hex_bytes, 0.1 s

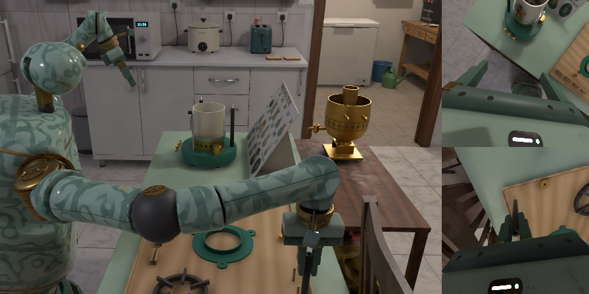R 179 556 647, 0 100 0, -100 0 3, 14. L -318 359 1389, 39 91 16, 38 0 -92, 110. Base. Camera 705, 0 41 91, 100 -1 0

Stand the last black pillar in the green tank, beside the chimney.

79F845738800800800FF0800800800800800800000800800800
